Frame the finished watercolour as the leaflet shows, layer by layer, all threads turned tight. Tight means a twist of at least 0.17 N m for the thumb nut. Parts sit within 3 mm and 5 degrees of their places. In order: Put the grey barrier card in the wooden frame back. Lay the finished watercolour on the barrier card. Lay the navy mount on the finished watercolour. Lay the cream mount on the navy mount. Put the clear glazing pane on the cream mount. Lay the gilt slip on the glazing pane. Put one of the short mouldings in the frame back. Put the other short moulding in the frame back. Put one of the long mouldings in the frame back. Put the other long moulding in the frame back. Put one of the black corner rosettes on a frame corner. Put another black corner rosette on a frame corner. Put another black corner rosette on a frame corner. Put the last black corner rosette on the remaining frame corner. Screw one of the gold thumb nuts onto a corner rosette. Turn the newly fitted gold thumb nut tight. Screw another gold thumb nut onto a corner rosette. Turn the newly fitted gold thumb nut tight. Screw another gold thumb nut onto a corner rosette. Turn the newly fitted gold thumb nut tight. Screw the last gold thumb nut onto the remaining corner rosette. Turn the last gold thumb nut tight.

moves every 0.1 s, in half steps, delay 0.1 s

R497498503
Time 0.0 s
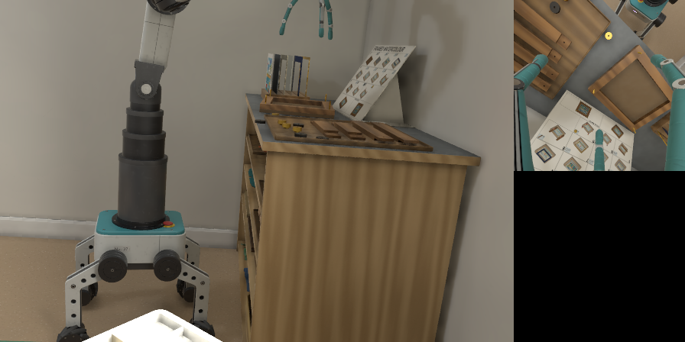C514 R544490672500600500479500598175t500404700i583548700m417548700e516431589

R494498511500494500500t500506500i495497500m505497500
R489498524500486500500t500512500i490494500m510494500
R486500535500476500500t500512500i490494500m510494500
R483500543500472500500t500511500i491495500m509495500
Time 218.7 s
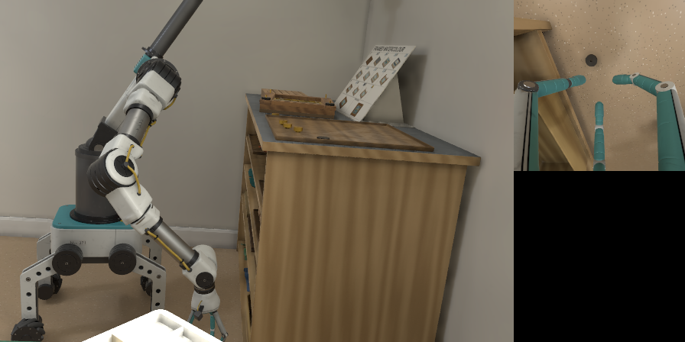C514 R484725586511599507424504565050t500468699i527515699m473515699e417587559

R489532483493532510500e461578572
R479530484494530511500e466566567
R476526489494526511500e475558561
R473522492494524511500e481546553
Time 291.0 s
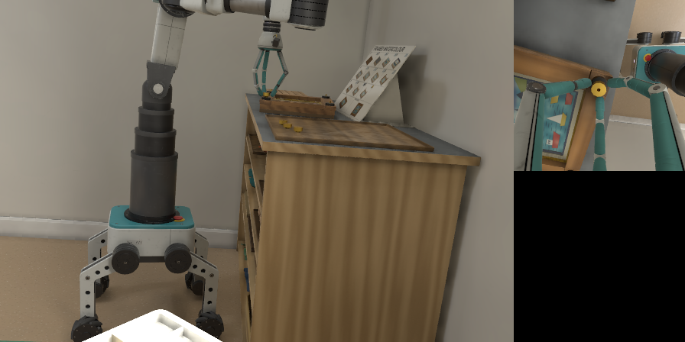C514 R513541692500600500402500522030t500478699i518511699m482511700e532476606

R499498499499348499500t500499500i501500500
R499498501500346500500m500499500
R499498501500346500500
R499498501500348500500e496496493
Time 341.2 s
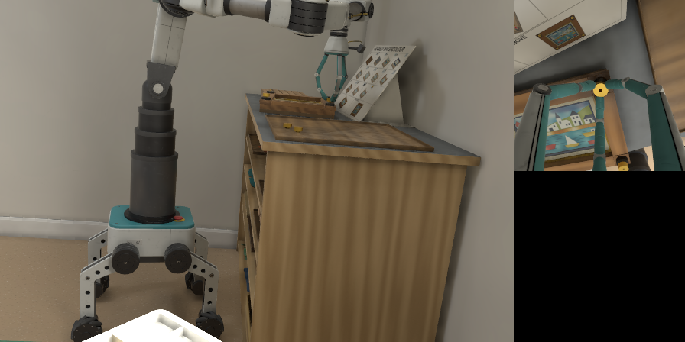C514 R569540687500600500417500445018t500486699i514509699m486509699e532480607

R497500497500650500500
R497500497500650500500
R496500498500650500500
R496500498500652500500t501508498i477492492m519495494
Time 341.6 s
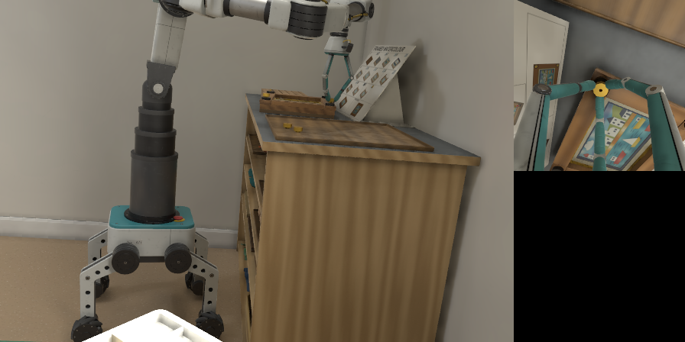C514 R569541686500600500404500529018t500486699i514509699m486509699e531482606

R494500500500652500500
R494500500500652500500e499506499
R494500500500650500500
R494500500500642500500
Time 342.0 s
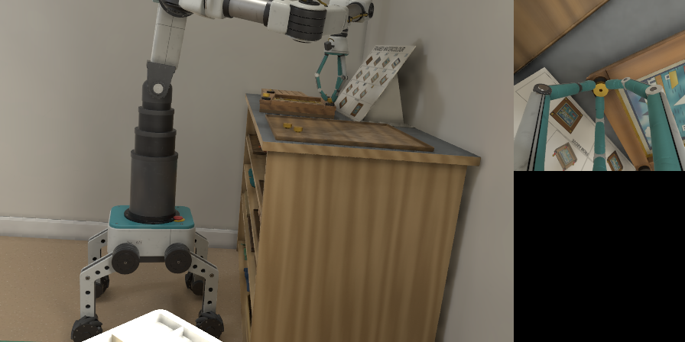C514 R568541686500600500461500592018t500486699i514509699m486509699e531484606

R496500501500602500500
R497500503500556500500
hold
hold
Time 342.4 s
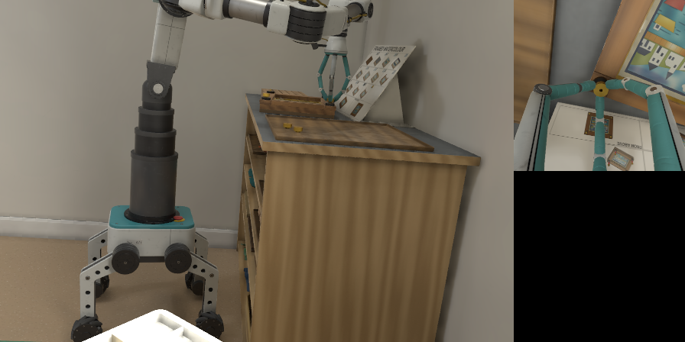C514 R568541686500600500525500597018t500487699i514509699m486509699e531484607

hold
hold
R497502506500496500500t501504499i488496496m510497497
R498504507500484500500t500501500i500500501m500500501
R497504508500444500500t500499500i501501500m499501500
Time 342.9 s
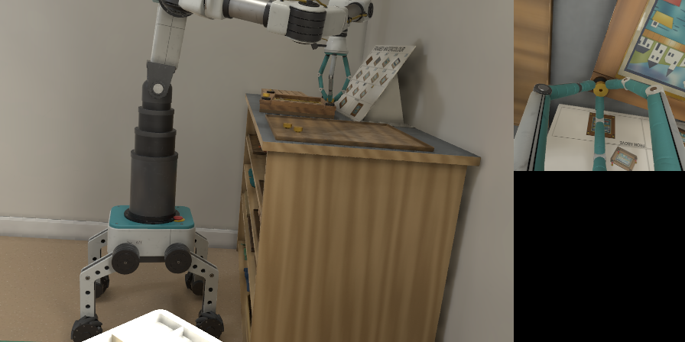C514 R568541686500600500527500596019t500486699i514509699m486509699e531484607

R496504507500398500500t500499500i501501500m499502500
R496500504500364500500t500498499i502501499m499502499
R496496501500350500500i503501500m498501500
R497496503499348499500t500494499i504502500m496502500
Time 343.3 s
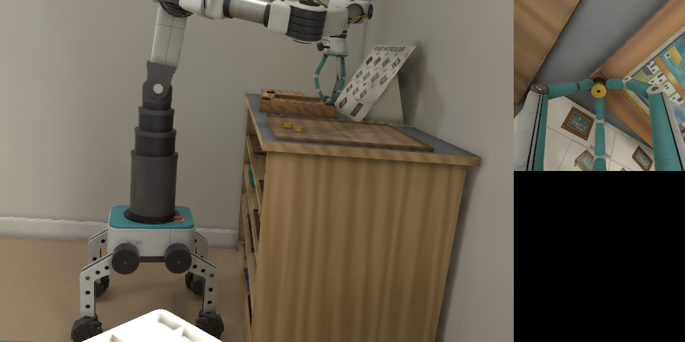C514 R568541687500600500471500596024t500482699i516510699m484510699e531484607

R499496501499348499500t500494500i503501500
R497498500499348499500m498501500
R496498498500348500500t500499501
R496498498500348500500
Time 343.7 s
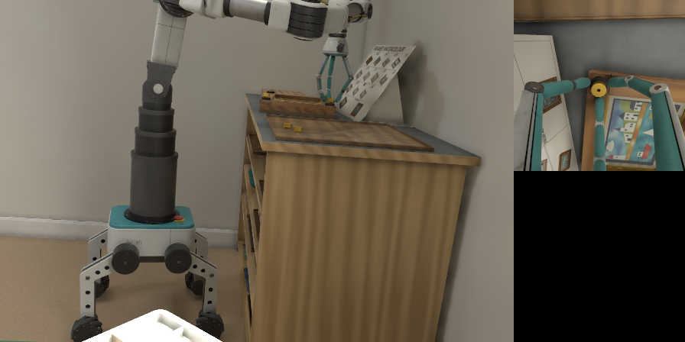C514 R568541686501600500408501538033t500476699i519512699m481512699e531482607

R497496500500348500500
R499498501500348500500
R500498500499348501500
R500498500499348501500
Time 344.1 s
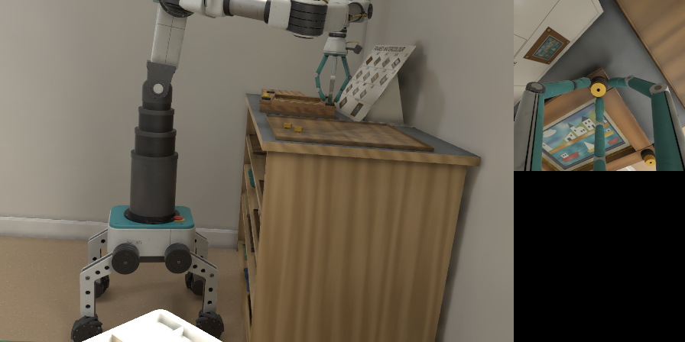C514 R568541686500600500412500453033t500477700i519512699m481512699e531481606

R500498500500348500500
R499498501500348500500
R499498501500348500500
R499496501500348500500
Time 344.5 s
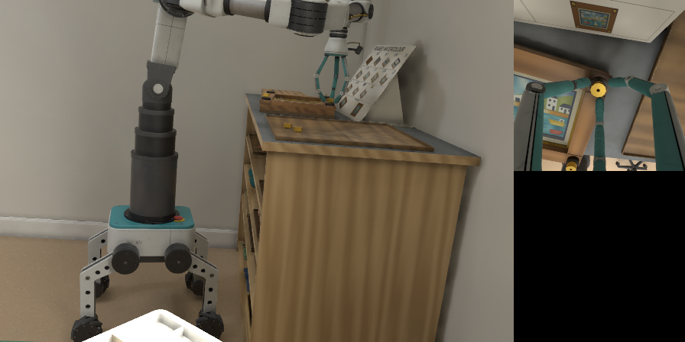C514 R568541686500600500480500402033t500477700i519512699m481512699e531480606

R500496503500348500500
R499496501500348500500e500490497
R499498501500348500500
R498498504500348500500
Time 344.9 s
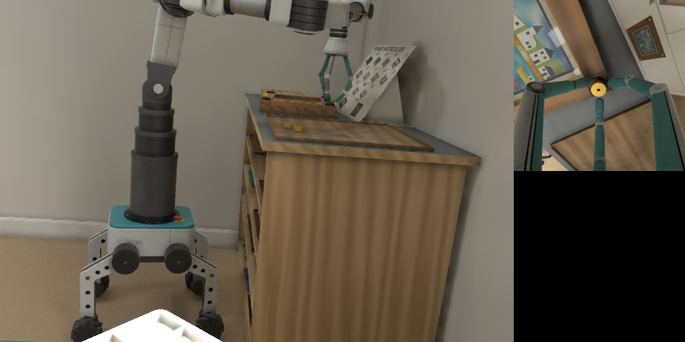C514 R568541686500600500563500422033t500477700i519512699m481512699e532478606

R498498504500348500500
R498498504500348500500
R497498503500348500500
R497498503500346500500
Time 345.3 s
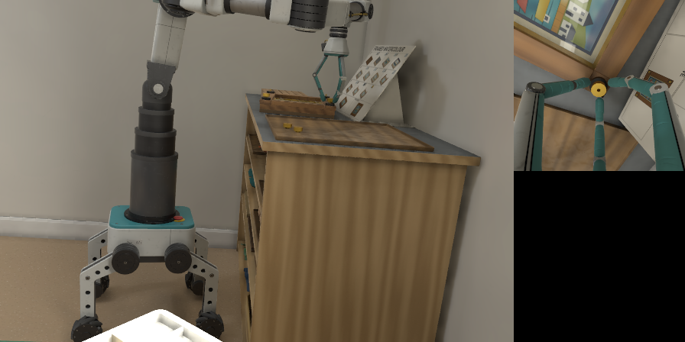C514 R568541687500600500600500499033t500477700i519512699m481512699e532477606

R497498503500354500500
R497498503499396501500
hold
R497496503500482500500
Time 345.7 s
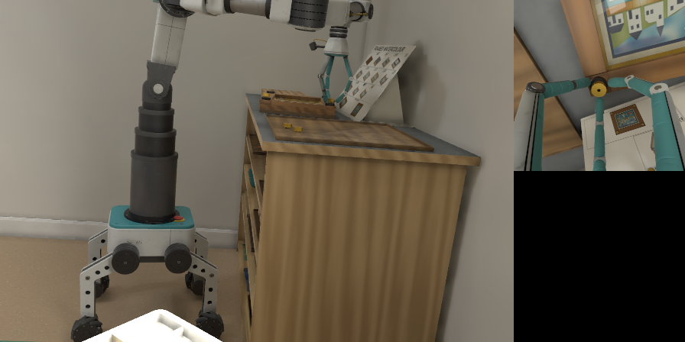C514 R568541687500600500573500568033t500477700i519512699m481512699e532477606

hold
hold
R497498500
Rt500506500i496497500m503498501
hold
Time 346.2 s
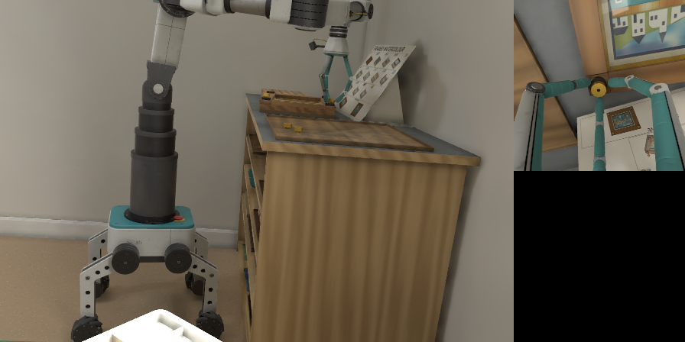C514 R568541687500600500571500571033t500477700i519512699m481512699e532476606

Rt500506500m503497500
Rt500506500i496498500m505497500
Rt500501500i496498500m505497500
hold
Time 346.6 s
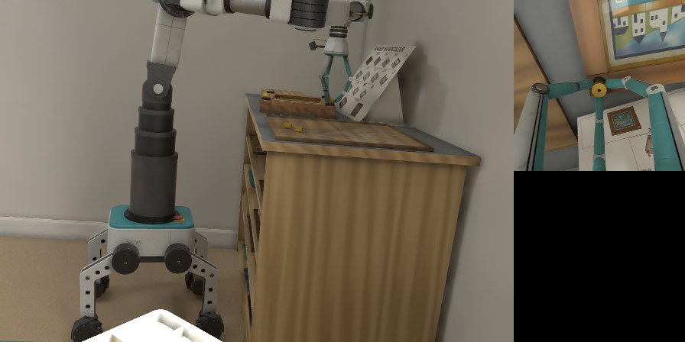C514 R568541687500600500571500571022t500483700i515509699m484509700e532476606

Rt500506498i496497498m504497498
Rt500511496i491494496m509494495
Rt500516495i485491494m515491493
Ri485491494
R499496501500526500500
R499496501500574500500
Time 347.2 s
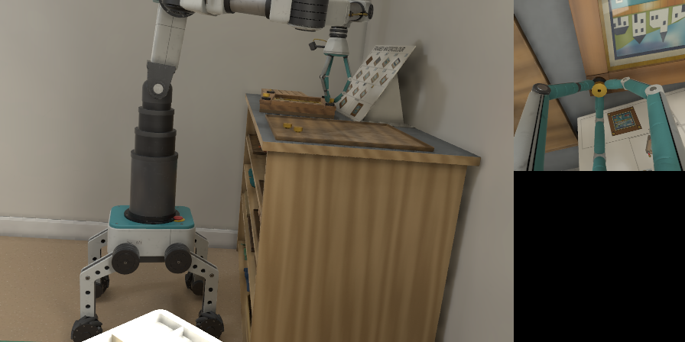C514 R568541687500600500571500571018t500485699i513508699m487508699e532477606

R499498501500618500500m514490494e500500500
R499498501499644499500
R499496501499650499500
R499496501500652500500
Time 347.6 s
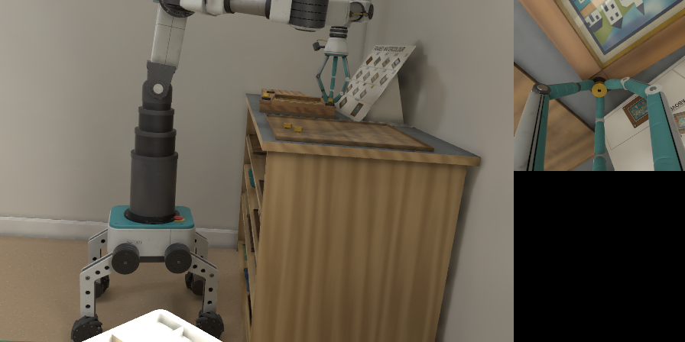C514 R568541686500600500597500524018t500485699i514508699m487509699e532476606

R499496499501654499500t500513496m513489495
R499496499501654499500
R497496500499654499500
R497496500500654500500
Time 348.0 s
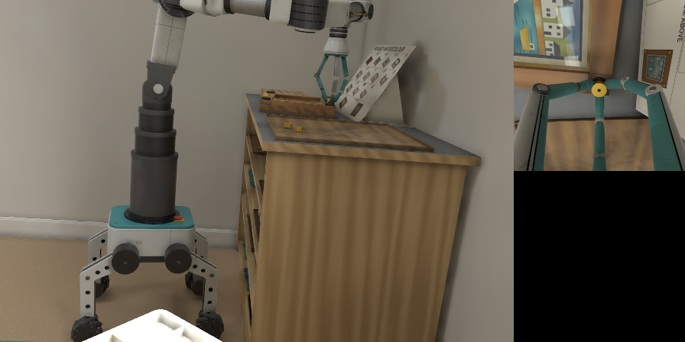C514 R568541686500600500580500440018t500484699i514508699m487508699e532478606

R497498500500654500500
R497498500500654500500
R497496500500654500500
R496496501499654499500
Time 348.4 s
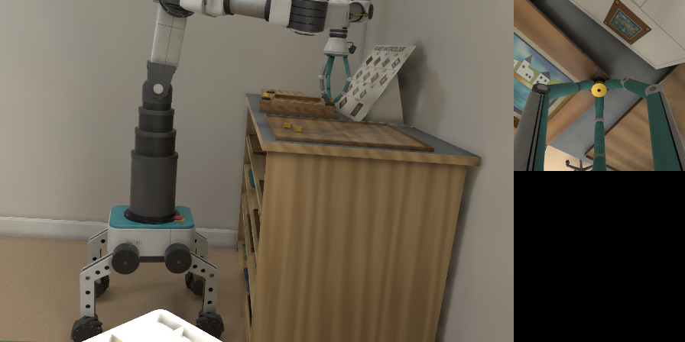C514 R568541686500600500504500400018t500484700i513508699m487508699e531479606

R496496501499652499500e499502499
R496496501499652499500
R496496501500652500500
R496496501500654500500
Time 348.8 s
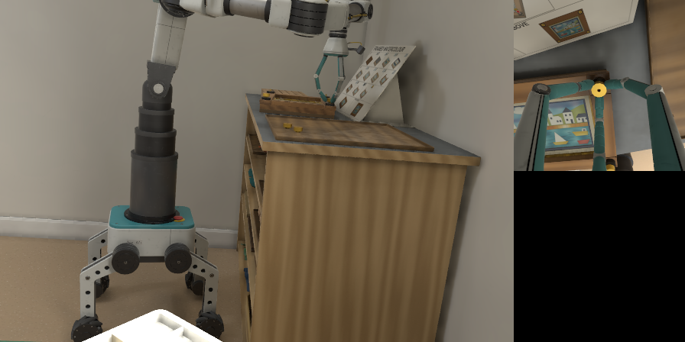C514 R568541686500600500425500434018t500484700i513508699m486508699e531480606

R496496501500654500500
R496496501500654500500i487490494m513489494
R497496503500654500500
R497496503500654500500
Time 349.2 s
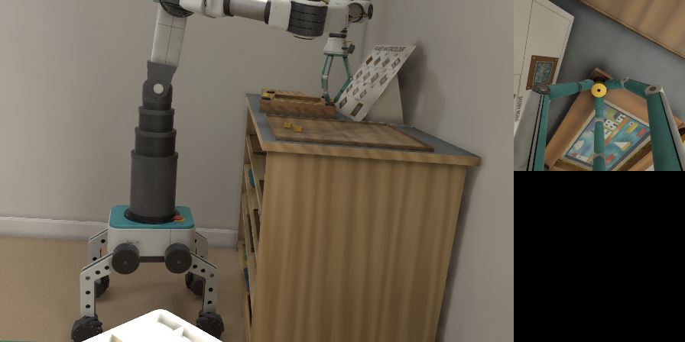C514 R568541686500600500401500517018t500484700i513508699m486508699e531482606

R497496503500654500500
R497496503500654500500
R499496501500652500500
R499496501500652500500e500504500
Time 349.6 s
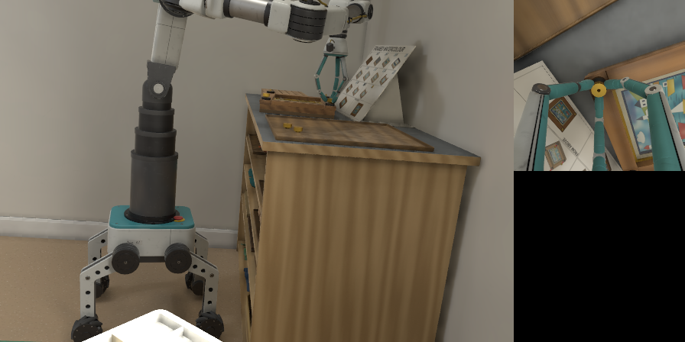C514 R568542687500600500451500587018t500484700i513508699m486508699e531484607

R499496501500626500500
R499496501499580499500
hold
R497496503500510500500
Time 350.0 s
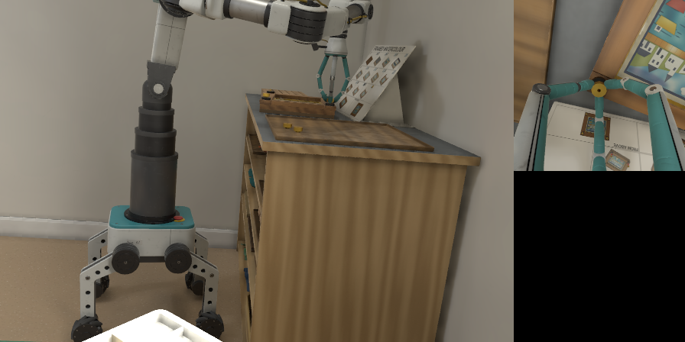C514 R568542687500600500523500597018t500484700i513508699m486508699e531484607

hold
hold
hold
hold
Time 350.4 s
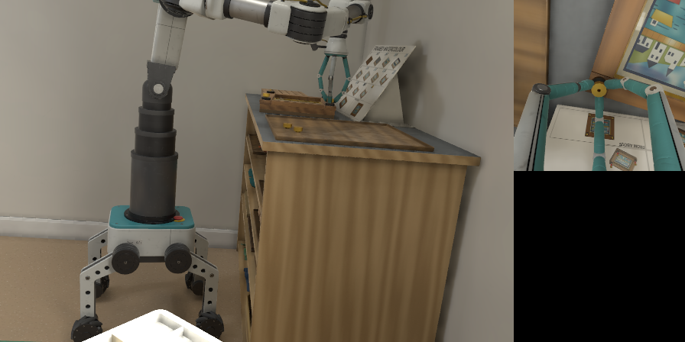C514 R568542687500600500528500596018t500484700i513508699m486508699e531484607

hold
R496494501
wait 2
R499494501500498500500t500510497i490492496m510491496
R497492503500486500500t500503499i497497499m503497499
R496492501500446500500t500499500i501500500m499500500
R496494501499400499500t500499500i501501500m499501500
R497494500499366499500t500499500i502501500m499502500
